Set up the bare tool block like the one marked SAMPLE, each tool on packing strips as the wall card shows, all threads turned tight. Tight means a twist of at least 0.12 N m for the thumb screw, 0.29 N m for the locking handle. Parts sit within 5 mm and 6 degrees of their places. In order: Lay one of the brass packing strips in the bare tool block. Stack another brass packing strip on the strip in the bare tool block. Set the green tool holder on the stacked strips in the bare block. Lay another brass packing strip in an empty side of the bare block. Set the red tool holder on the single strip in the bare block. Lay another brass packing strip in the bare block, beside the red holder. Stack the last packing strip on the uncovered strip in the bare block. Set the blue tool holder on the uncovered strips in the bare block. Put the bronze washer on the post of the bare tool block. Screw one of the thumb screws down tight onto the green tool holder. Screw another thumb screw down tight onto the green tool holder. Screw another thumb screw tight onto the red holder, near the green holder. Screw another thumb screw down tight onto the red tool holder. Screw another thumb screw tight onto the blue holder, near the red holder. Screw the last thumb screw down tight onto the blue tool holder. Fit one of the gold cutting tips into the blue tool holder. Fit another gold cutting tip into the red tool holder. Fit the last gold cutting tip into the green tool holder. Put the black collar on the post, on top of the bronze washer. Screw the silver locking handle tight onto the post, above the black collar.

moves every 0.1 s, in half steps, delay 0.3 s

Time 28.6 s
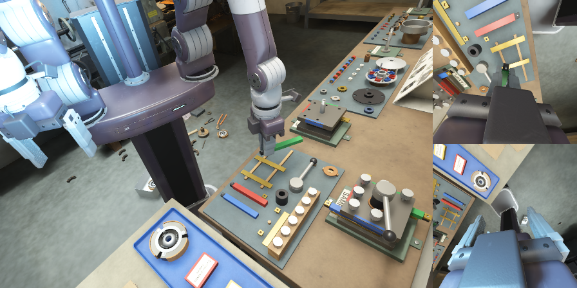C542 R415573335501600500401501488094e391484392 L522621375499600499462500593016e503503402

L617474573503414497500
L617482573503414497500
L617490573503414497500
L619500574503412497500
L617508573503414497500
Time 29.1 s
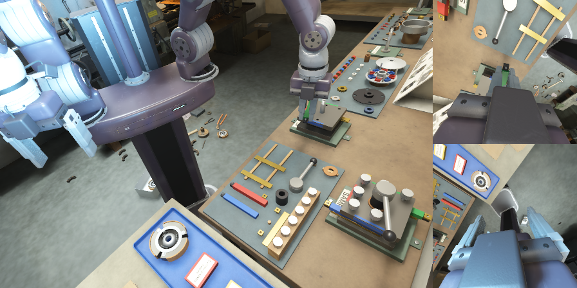C542 R415573335501600499401501488094e391484392 L553612394499600499407499538016e515501417

L612520570503418497500
L605530566503422497500
L587542555503434497500
L567552544501450496500
L545558529500466497500
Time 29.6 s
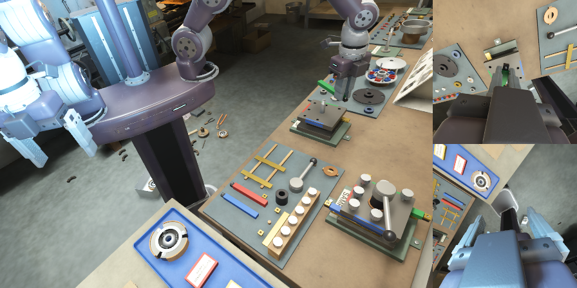C542 R416573336501600499401500488094e391484392 L584614414499600499408499461016e532512427

L525558517501478499500
L511552509
L503540503
L497522500
hold
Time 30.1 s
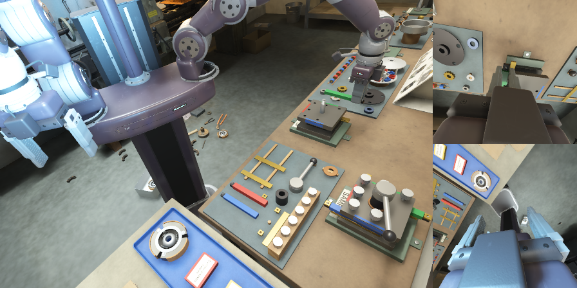C542 R416573336500600499401500488094e391484392 L601629424499600500433500426016e546532431

hold
hold
L499496501
L499500501
L496512501500498500500
L493524501
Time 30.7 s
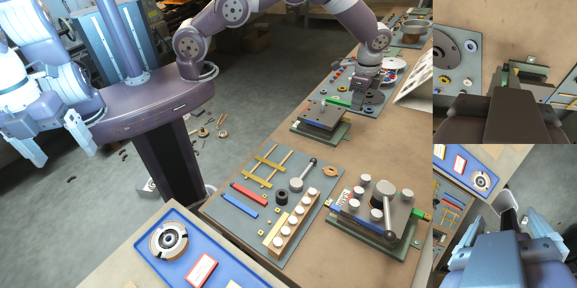C542 R415573336500600499401500488094e391484392 L601634424500600500433500426016e546534431

L492526500
L489520497
L480510488
L475502480
L475496480
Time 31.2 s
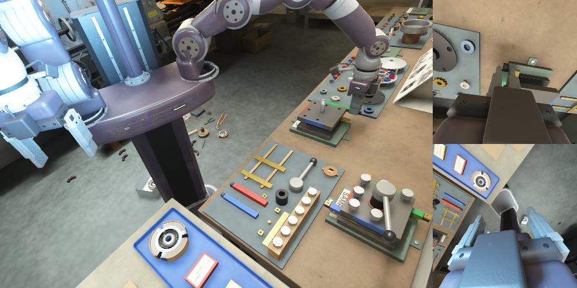C542 R416573336500600499401500488094e391484392 L601639424500600500434500425016e547537431

L479498481
L487500490
L493500496
hold
L496498501
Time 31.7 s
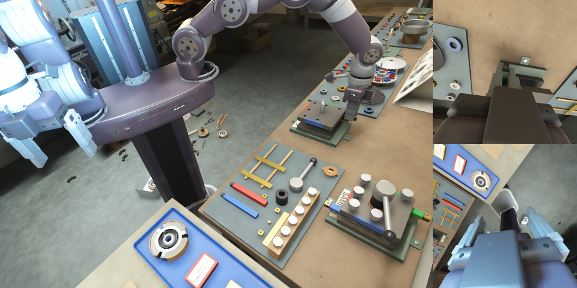C542 R415573335500600499401500488094e391484392 L596641420500600500434500425016e546535428

hold
hold
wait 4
L496498501500500500510
hold
L497498500
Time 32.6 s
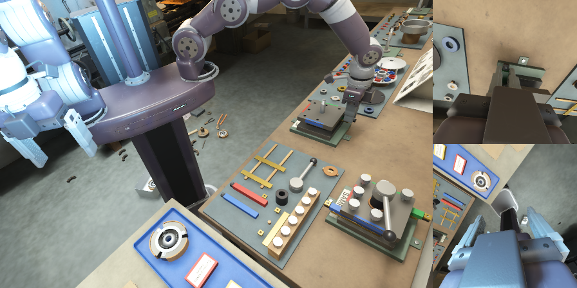C542 R415573336500600499401500488094e391484392 L595641419500600500434500425016e546535428

hold
L497488500
L497472500
L497458500
L499450501
